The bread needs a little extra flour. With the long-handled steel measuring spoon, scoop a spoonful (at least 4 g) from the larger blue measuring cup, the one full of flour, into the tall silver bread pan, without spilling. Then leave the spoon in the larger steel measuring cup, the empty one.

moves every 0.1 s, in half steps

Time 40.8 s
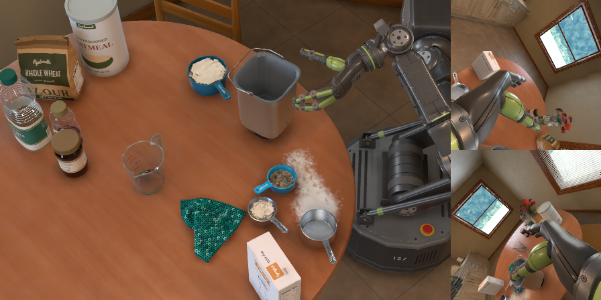C554 R525818662473519405404506528096t515488623i521606624m504606625r487607622l472604602e581868743 L521815528403512522518469593096t515512623i521394624m504394625r487393622l472396602e607841488

L501498502
R500494500 L501494502
R501482502e500484500 L500482500e500484500
R501468502e503468501 L498468501e497470499
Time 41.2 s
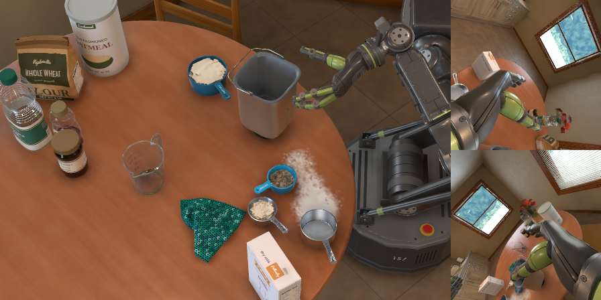C554 R525815662473519405404506528096t515488623i521606624m504606625r487607622l472604602e581866743 L521812527403512522518468593096t515512623i521394624m504394625r487393622l472396602e607839488

R501456502e501456502 L499454503e500456500
R498452501e495454498 L499450503e506448503
R499454503e495458498 L501452502e506452503
R501460502e497464499 L501460502e503462501
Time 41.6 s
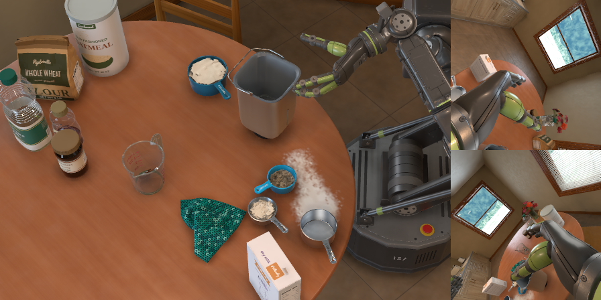C554 R525806662473519405404506528096t515488623i521606624m504606625r487607622l472604602e580857743 L521803528403512522518468593096t515512623i521394624m504394625r487393622l472396602e608829489

R501466502e500468500 L500468500e500468500
R500464500e500464500 L500464500e499466498
R500460500e500462500 L501458502e499462498
R500460500e500460500 L501458502e499460498
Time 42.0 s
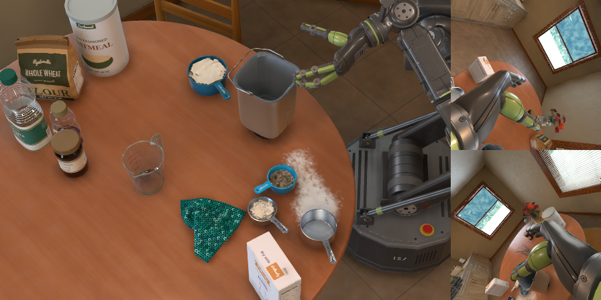C554 R524797662473519405404506528096t515488623i521606624m504606625r487607622l472604602e580849743 L521794528403512522518468593096t515512623i521394624m504394625r487393622l472396602e608821488

R501456502e500458500 L500456500e500458500
R501460502e503460501 L501460502e497462499
R501472502e509468504 L501470502e491474496
R501486502e508482502 Le491490496
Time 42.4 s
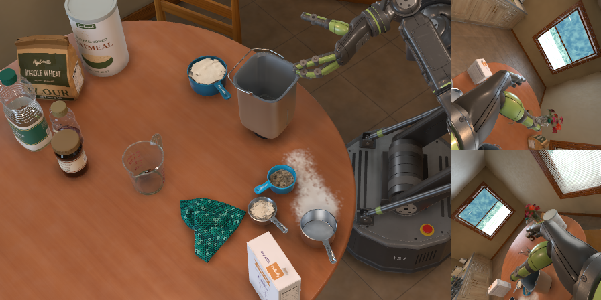C554 R524790662473519406404506528096t515488623i521606624m504606625r487607622l472604602e581841743 L521787527403512522518469593096t515512623i521394624m504394625r487393622l472396602e607813488

hold
hold
hold
hold
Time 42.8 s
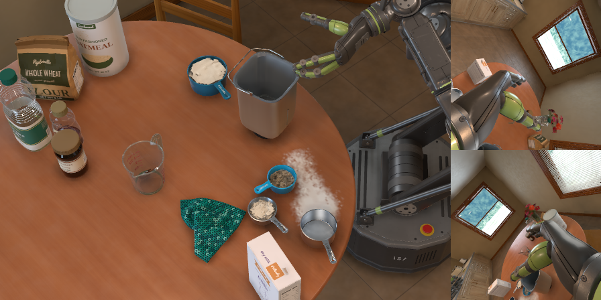C554 R524790662473519406404506528096t515488623i521606624m504606625r487607622l472604602e581840743 L521787528403512522518469593096t515512623i521394624m504394625r487393622l472396602e607813488

hold
Lr500501500
Li501500500m501500500r500518501l500505503
Li502500500r501547490l503533506
Lm502500500r502563461l507560489
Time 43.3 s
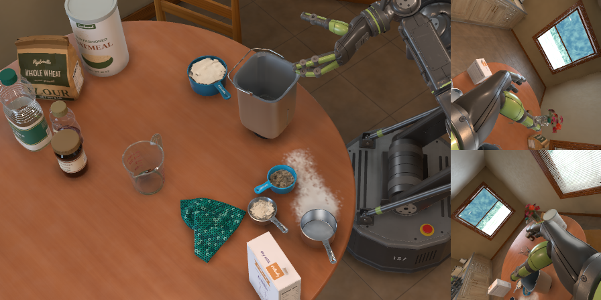C554 R524790662473519406404506528096t515488623i521606624m504606625r487607622l472604602e581840743 L521787528403512522518468593096t515512623i522395624m505394625r488426619l474415609e607813488

Li502500500r502546449l507559461
Lr501520456l502532454
Lr501503479l501507468
Ll501499490
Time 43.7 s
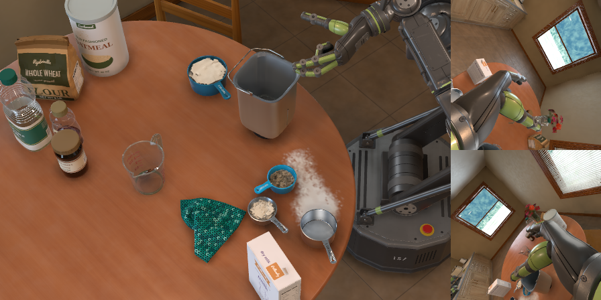C554 R524790662473519406404506528096t515488623i521606624m504606625r487607622l472604602e581840743 L521787528403512522518469593096t515512623i524395624m506394625r490460568l478461563e607813488

Lr500500498l501500498
L500498500r500500498l501500498
L496502497504500500500
L491506496508500498500
L484512493510500497500l500500499e492510498
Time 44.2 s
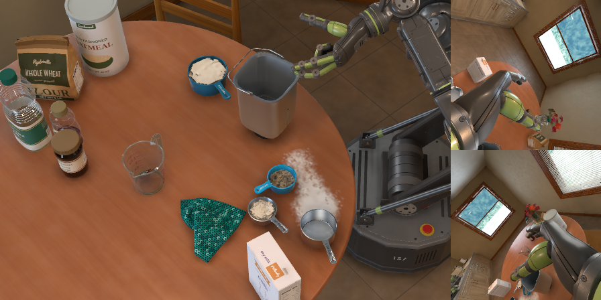C554 R524790662473519405404506528096t515488623i521606624m504606625r487607622l472604602e581840743 L520788527403512523517466592096t515512623i524395624m506394625r490460566l479461561e606814488

L477518488514500497500l500500499e489516497
L472524486519498496500
L464530486522498494500
L458540487525498491500
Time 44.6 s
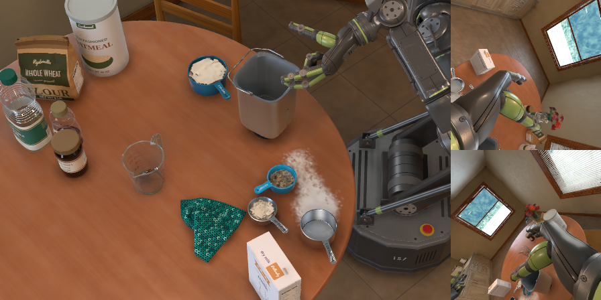C554 R524790662473519406404506528096t515488623i521606624m504606625r487607622l472604602e581840743 L514794524404512524515453587096t515512623i524395624m506394625r490460566l479461560e602818487

L453546485527498491500e469526499
L447554488529498490500e468528500
L443560493530498488500e460530502
L440570499529496486500e455530505
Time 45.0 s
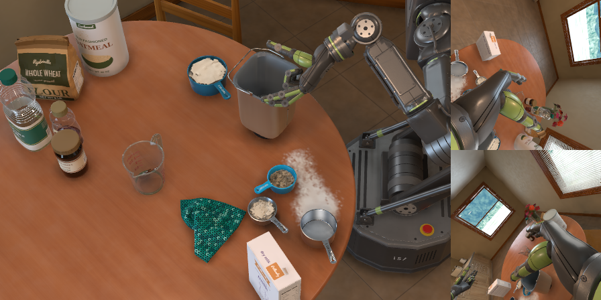C554 R524790662473519406404506528096t515488623i521606624m504606625r487607622l472604602e581840743 L504804522404514525511437577096t515512623i524395624m506394625r490460566l479461560e595824487

L437578506530496483500e451532507
Re501498502 L434582514530496483500e449528511
L434588521527496483500e445526513
Re501500502 L433592528524494482500e443524516
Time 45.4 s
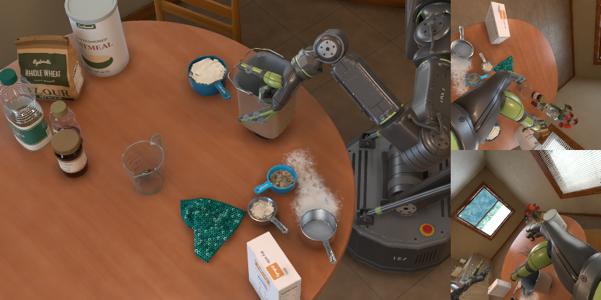C554 R524790662473519406404506528096t515488623i521606624m504606625r487607622l472604602e582840743 L487824524406521526499420560096t515512623i524395624m506394625r490460566l479461560e584830489

L436600536520494479500e438522521
L440598541516494480500e438516524
L445600545513494479500e438512528
L451598548509492479500e439508530
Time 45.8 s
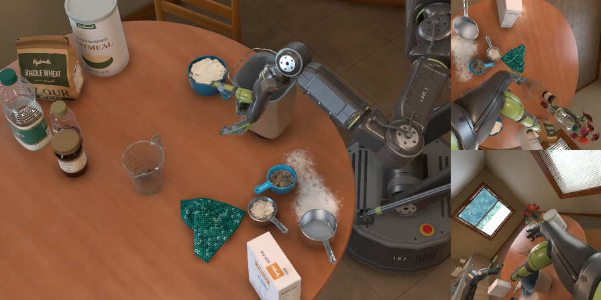C554 R524790662473519406404506528096t515488623i521606624m504606625r487607622l472604602e582840744 L474846533409532525483414548096t515512623i524395624m506394625r490460566l479461560e571834494

L456596548504492482500e437504535
L459592546500492484500e442498535
L465586540496492484500e442494540
L470578533490492487500e445488540
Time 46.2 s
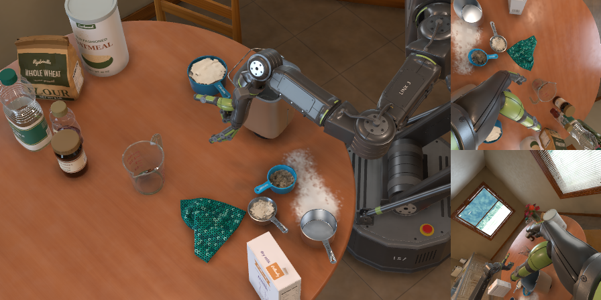C554 R524790662473519406404506528096t515488623i521606624m504606625r487607622l472604602e582840744 L464867542412544520469417546096t515512623i524395624m506394625r490460566l479461560e558834502

L473570525487492489500e451484539
L476562514484490493500e452482541
L476550507482490496500e455478542
Re499500498 L477538499481492499500e460478543
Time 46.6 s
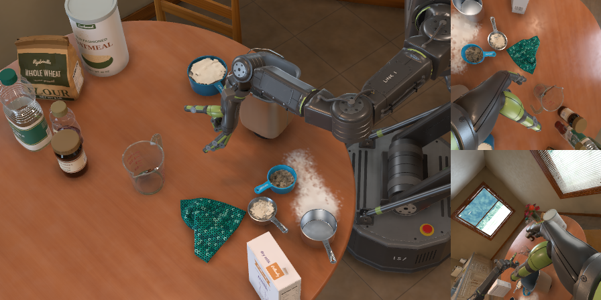C554 R524790662473519406404506528096t515488623i521606624m504606625r487607622l472604602e581840744 L458881545414550508461424553096t515512623i524395624m506394625r490460566l479461560e548830511

L477526492479492500500e463474544
L478516485479492503500e466476542
L478506481478492506500e473474538
L477496479479492507500e477476536
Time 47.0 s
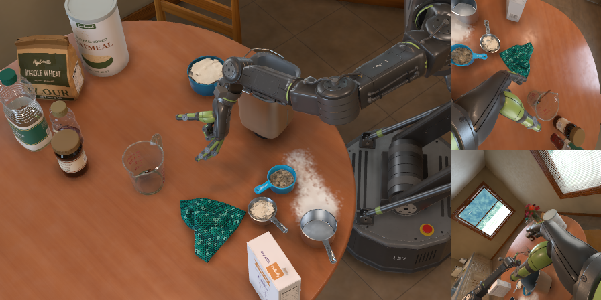C554 R524790662473519405404506528096t515488623i521606624m504606625r487607622l472604602e581840743 L452886542412548495459433562096t515512623i524395624m506394625r490460566l479461560e541824520

L477492476482494508500e477478536
L480486477482494508500e484480529
L483480478482494508500e486482528
L485478478484496509500e489480525
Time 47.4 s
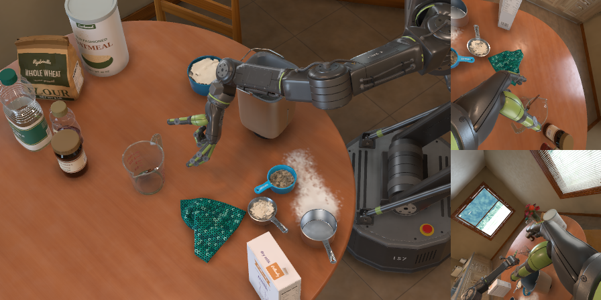C554 R524790662473519406404506528096t515488623i521606624m504606625r487607622l472604602e582840744 L447883536410541485460440569096t515512623i524395624m506394625r490460566l479461560e537820526

L486480480489498509500e492484518
L489480485491498505500e493490516
L494486490493498504500e493494513
L497490495495498503500
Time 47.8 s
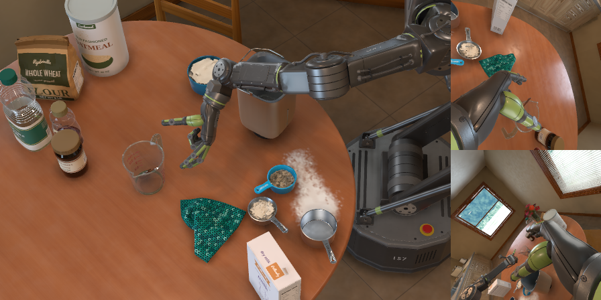C554 R524790662473519405404506528096t515488623i521606624m504606625r487607622l472604602e582840744 L444880533409536480462443573096t515512623i524395624m506394625r490460566l479461560e536817529

L499494498
L502498499
hold
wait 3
L504496500
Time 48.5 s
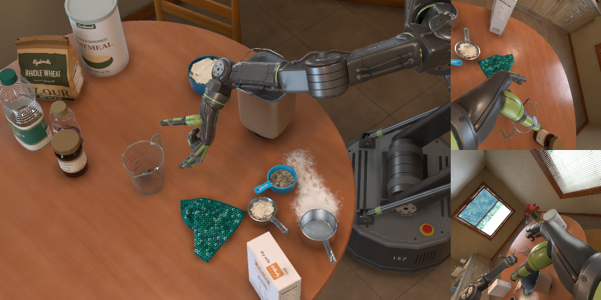C554 R524790662473519405404506528096t515488623i521606624m504606625r487607622l472604602e582840744 L444879532409535480462443573096t515512623i524395624m506394625r490460566l479461560e536817530

hold
hold
hold
L502502499t500492501i500511501m500508500
L499508498t500488501i500515501m500512500
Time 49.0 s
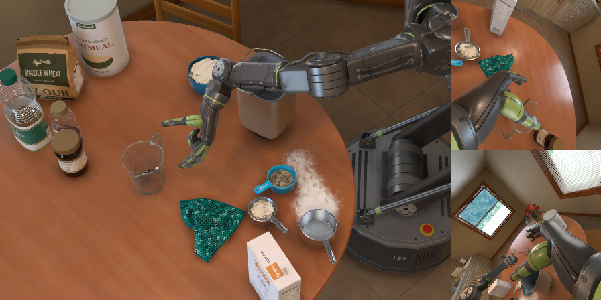C554 R524790662473519405404506528096t515488623i521606624m504606625r487607622l472604602e582840744 L444880532409535480462443573094t515508624i524401626m506398625r490460566l479461560e536817529

L496514497t500487501i500514500m500512500e497524499
L496518497t500488500i500511500m500512500e496528500
L495522496t500487500i500512500m500512500e497528502
L495520498t500487500i500513500m500512500e494526506
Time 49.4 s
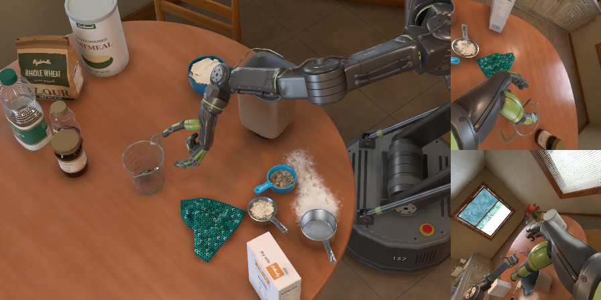C554 R524790662473519406404506528096t515488623i521606624m504606625r487607622l472604602e582840744 L443884532409535480462443573062t515492624i524417626m506413625r490460566l479461560e535822529

L496520497t500487500i500512500m500512500e496524505
L495520498t500489500i500512500m500512500e497526504
L495522498t500490500i500511500m500512500e495526507
L495522498501500502500t500491500i500505500m500511500e496518509
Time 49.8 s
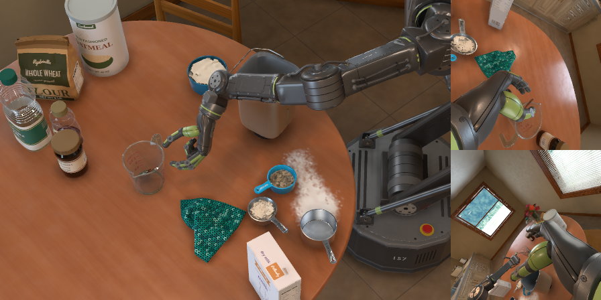C554 R524790662473519405404506528096t515488623i521606624m504606625r487607622l472604602e581840744 L441889532409535480462443573034t515479624i524432625m506428625r490460566l479461560e534827530

L496520497t500492500i500503500m500505500
L496520497t500497500i500501500m500504500
L497514499t500501500m500501500
L497510499t500496499i500504499m500504499r500500499l500500499
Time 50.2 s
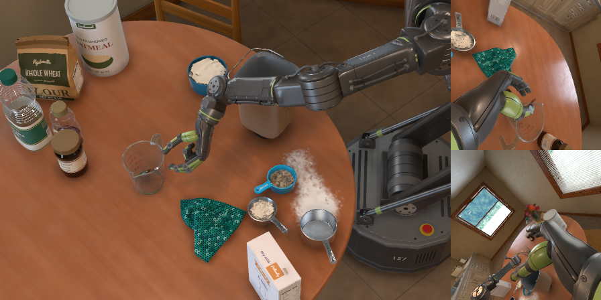C554 R524790662473519405404506528096t515488623i521606624m504606625r487607622l472604602e582840744 L440893531408535480462443573027t515475624i524433625m506433625r490460566l479461560e533830532

L501504497t500499500i500501500m500501500r500500501l501500500
L502500499t500495499i500502499m500502499r500500499l500500499
Lt500500501i500498500m500499500r500500501l501500500
hold
L500498500t500501500
L492506498i500501501m500500501
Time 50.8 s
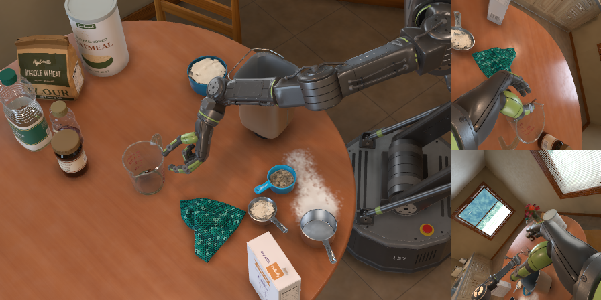C554 R524790662473519405404506528096t515488623i521606624m504606625r487607622l472604602e582840744 L439894531408535480462443573023t515472625i524434625m506434625r490460566l479461559e533830533

L484516495t500499500
L476522495499498498500i500501500
L474520494
L477516497
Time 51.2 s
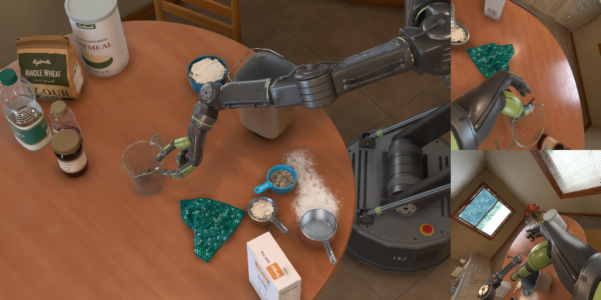C554 R524790662473519406404506529096t515488623i521606624m504606625r487607622l472604602e582840744 L434898530409535479461443573022t515472625i524435625m506434626r490460566l479461559e531836539

L482512496
L487508498
L491504500
L496500500
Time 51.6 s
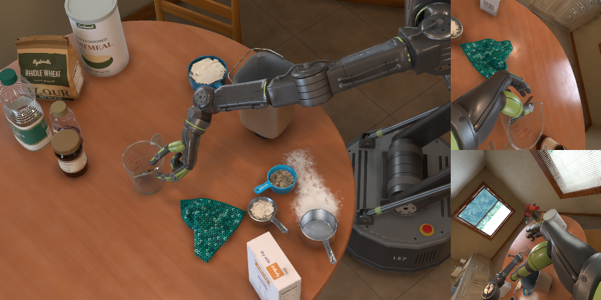C554 R524790662473519405404506528096t515488623i521606624m504606625r487607622l472604602e582840744 L431901530409535479461443573022t515471625i524435625m506434626r490460566l479461559e530840544

hold
hold
hold
Lt500494499i500504500m500506499
hold
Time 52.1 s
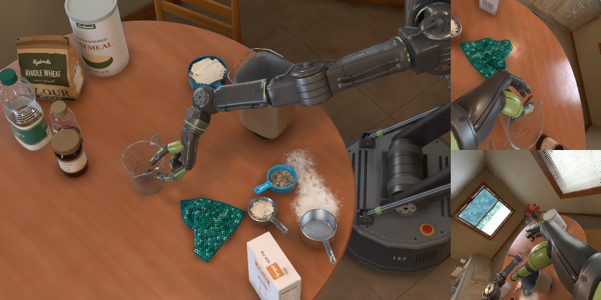C554 R524790662473519405404506528096t515488623i521606624m504606625r487607622l472604602e582840744 L430901530409535479461443573020t515471625i524435625m506435626r490460566l479461559e530840544

Lt500495500i500504500m500506500
Lt500497500i500505500m500504500
Lt500497500m500504500
Lt500496500i500505500m500505500
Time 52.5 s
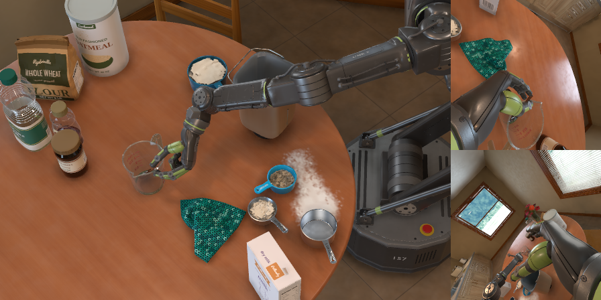C554 R524790662473519405404506528096t515488623i521606624m504606625r487607622l472604602e582840744 L430901530409535479461443573007t515464624i524442625m506443625r490460566l479461559e530840544

Lt500496500i500505500m500505500
Lt500496500i500505500m500505500
Lt500496500i500505500m500505500
Lt500498499i499501499m500502499
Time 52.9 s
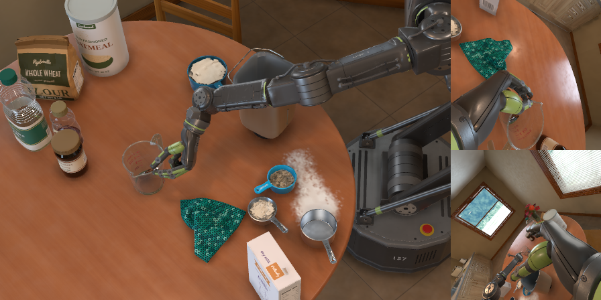C554 R524790662473519405404506528096t515488623i521606624m504606625r487607622l472604602e582840744 L430901530409535479461443573001t515462625i524446626m506446626r490460566l479461559e530840544

Lt501491497i499503498m500504497r500500498l500500499
Lt501484494i498505497m499507495r500500497l500500497
Lt502482493i498507497m499508495
Lm499508496r500500497
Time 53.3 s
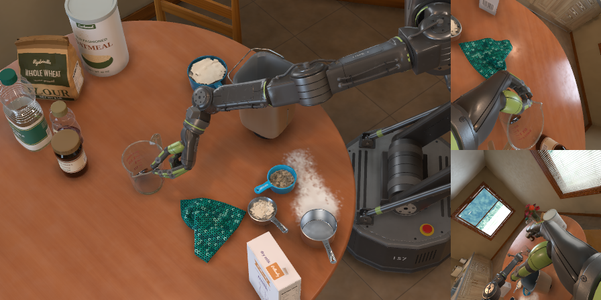C554 R524790662473519405404506528096t515488623i521606624m504606625r487607622l472604602e582840744 L430901530409535479461443573000t515460624i523447625m506447625r490460563l479461557e530840544

Lr500500497l501499497
hold
Lr500500497
Lr500499497l500500498
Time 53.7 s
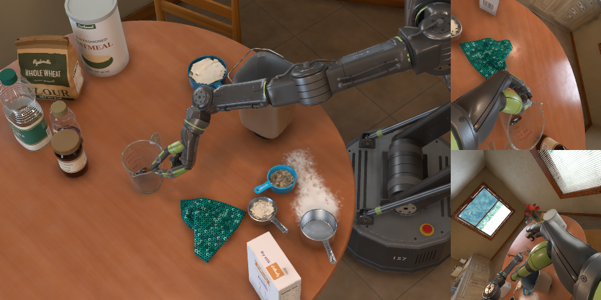C554 R524790662473519405404506528096t515488623i521606624m504606625r487607622l472604602e582840744 L430901530409535479461443573000t515460624i523447625m505448625r490460560l479460554e530840544

Lt501488495i500505498m500505497l500500498
Lr500499497l500500498
Lm500505498l500499498
Lr500499498
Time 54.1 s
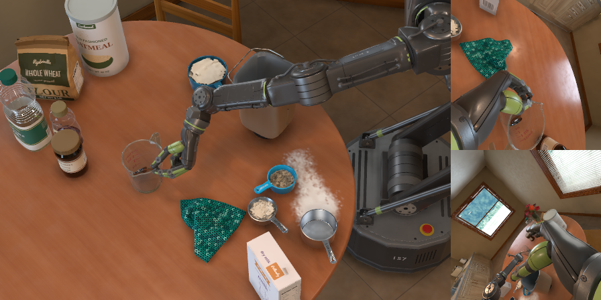C554 R524790662473519405404506528096t515488623i521606624m504606625r487607622l472604602e582840744 L430901530409535479461443573000t515460624i524447625m506448624r490459557l479460552e530840544

hold
hold
L504484495m500504498r499498499l500499499
L507470492
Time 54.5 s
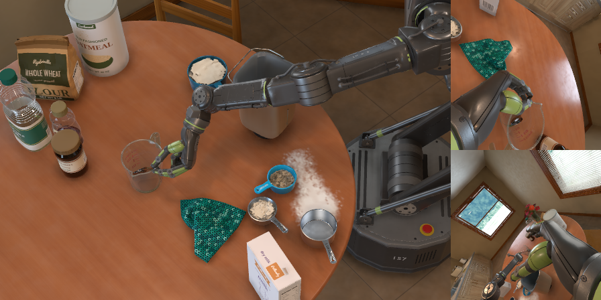C554 R524790663473519405404506528096t515488623i521606624m504606625r487607622l472604602e582840744 L430899529409535479461443573000t515460623i524447625m506448625r490458556l478459551e530840544

L508456491
L509452492
L508452493
L505462497
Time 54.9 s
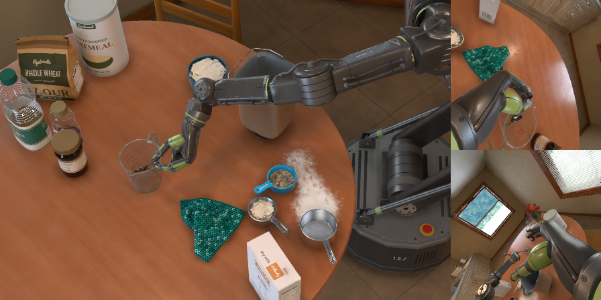C554 R524790662473519405404506528096t515488623i521606624m504606625r487607622l472604602e582840744 L432890528409535479461443573000t515460623i524447624m506447625r490457556l478458550e531833538

L503478498
hold
R502498499
hold
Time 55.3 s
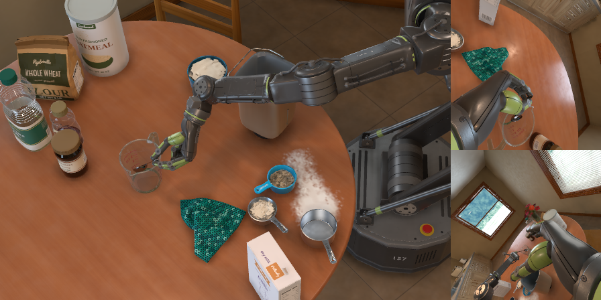C554 R524790662473519405404506528096t515488623i521606624m504606625r487607622l472604602e582840744 L432889528409535479461443573000t515460623i524447624m506447625r490457556l478458550e531831537

hold
hold
L503498501
hold
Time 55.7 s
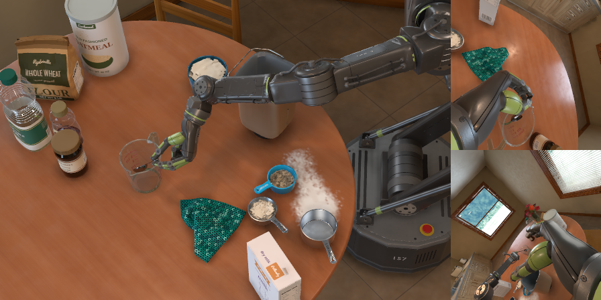C554 R524790662473519405404506528096t515488623i521606624m504606625r487607622l472604602e582840744 L432889528409535479461443573000t515460623i524447624m506447625r490457556l478458550e531831537

L503496501
L503496501
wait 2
Lm499501498
hold
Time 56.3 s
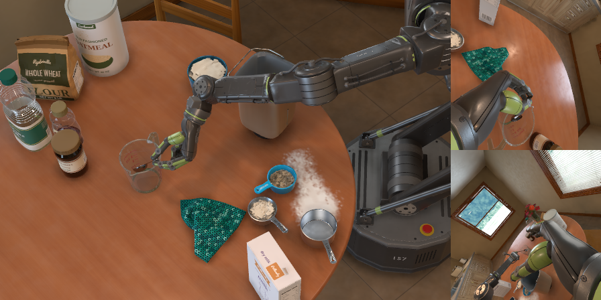C554 R524790662473519405404506528096t515488623i521606624m504606625r487607622l472604602e582840744 L432889528409535479461443573000t515460623i524447624m506447625r490457556l478458550e531831537

hold
Lm499506497
Lm499508496
hold
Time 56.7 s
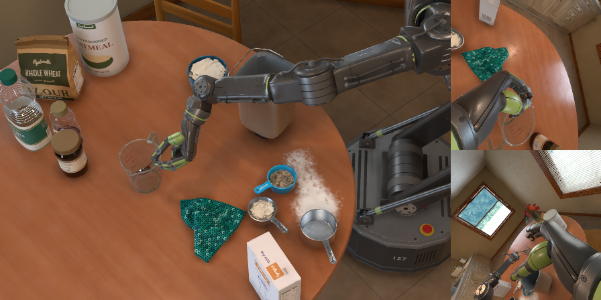C554 R524790662473519405404506528096t515488623i521606624m504606625r487607622l472604602e581840743 L432889528409535479461443573000t514459623i524447624m504446624r490457556l478458550e531831537

hold
hold
hold
L505476497
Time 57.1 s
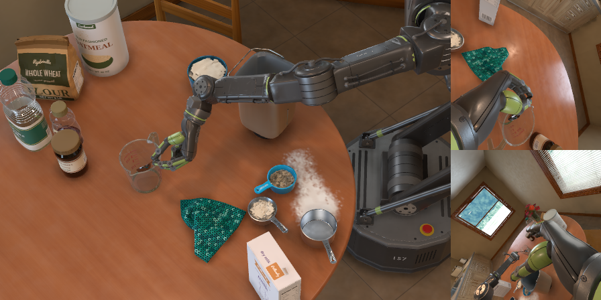C554 R524790662473519405404506528096t515488623i521606624m504606625r487607622l472604602e581840743 L432889528409535479461443573000t514459623i524447624m504446624r490457556l478458550e531831537

L508450493
L509426492
L512414493
L514412501
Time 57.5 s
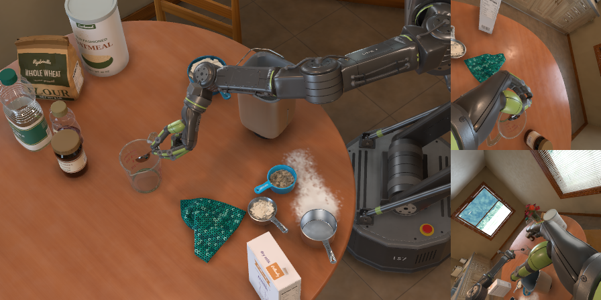C554 R524790662473519405404506528096t515488623i521606624m504606625r487607622l472604602e582840744 L434873526409535479461444573000t514459623i524447624m504447624r490457556l478458550e534823532

L515418519499500498500
L517434550497500495500e496458521
L521452578497498490500
L522466605496498489500
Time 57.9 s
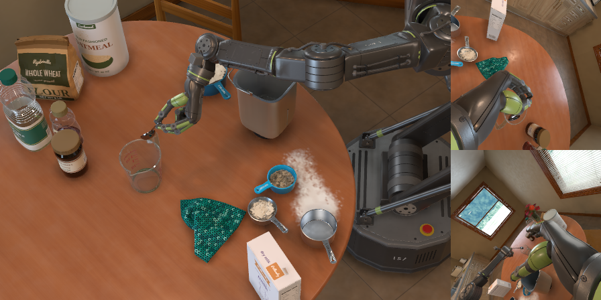C554 R524790662473519406404506528096t515488623i521606624m504606625r487607622l472604602e581840743 L438860538411540477458447574000t514459623i524447624m504447624r490457556l478458550e534814534

L527478620496498489500
L529486624494498490500
L531490620496498489500
L537500615496498489500
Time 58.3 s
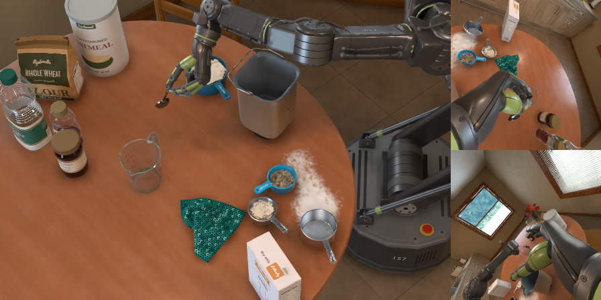C554 R524790662473519405404506528096t515488623i521606624m504606625r487607622l472604602e581840743 L444858565415546475453454575000t514459623i524447624m504447624r490457556l478458550e530812550

L545508608496500489500
L549516603496500489500
L550520601496498489500
L551522598496498489500
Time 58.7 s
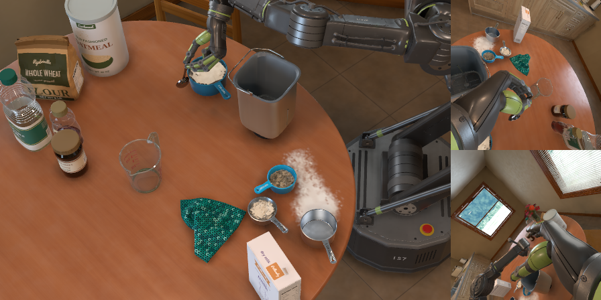C554 R524790662473519405404506528096t515488623i521606624m504606625r487607622l472604602e581840743 L454862587419552472448461576000t514459623i524447624m504447624r490457556l478458550e528813565

L551524595497500490500
L549526587497500490500
L544524574498500492500
L539524561498500492500e504532555
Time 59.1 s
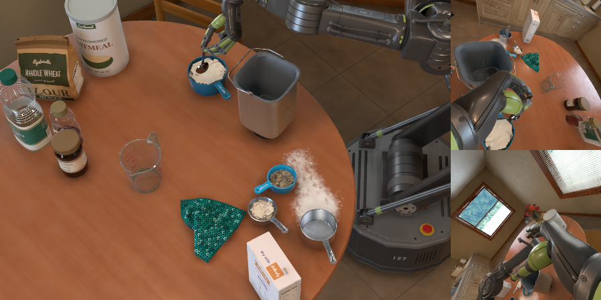C554 R524790663473518405404506528096t515488623i521606624m504606625r487607622l472604602e581840743 L464868606423557471446466577000t514459623i524447624m504447624r490457556l478458550e528817580

L534522548497500495500e503540542
L527522535498498497500e504540532
L521516525501498497500e503536521
L512506514
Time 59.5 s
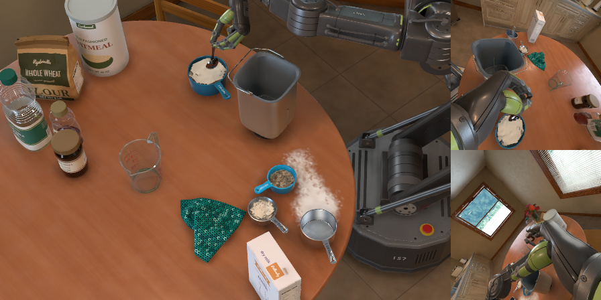C554 R524790663473519405404506528096t515488623i521606624m504606625r487607622l472604602e581840743 L469872613425559470444469577000t514459623i524447624m504447624r490457556l478458550e529825586

L505500502500502500500
hold
L502498495500500500500
hold
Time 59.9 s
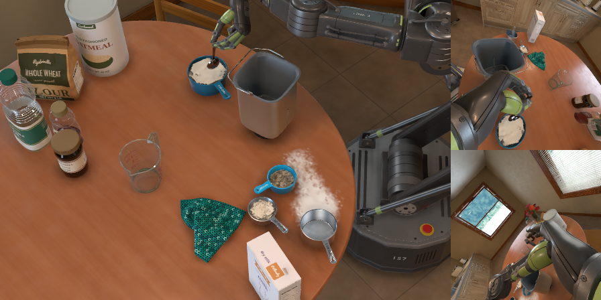C554 R524790663473519405404506528096t515488623i521606624m504606625r487607622l472604602e581840743 L469872613425559470445469577000t514459623i524447624m504447624r490457556l478458550e529826586

L503500498
L508506507496498505500
L517514513492498509500
L522522519487496514500
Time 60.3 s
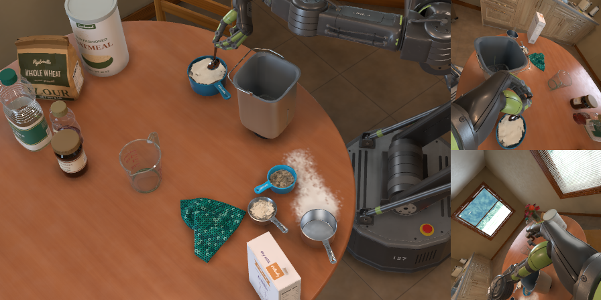C554 R524790663473519405404506528096t515488623i521606624m504606625r487607622l472604602e581840743 L471875615423554466445470578000t514459623i524447624m504447624r490457556l478458550e529827589

L527528524485494518500
L525532525487496517500
L521534520488496516500
L515534514493496513500
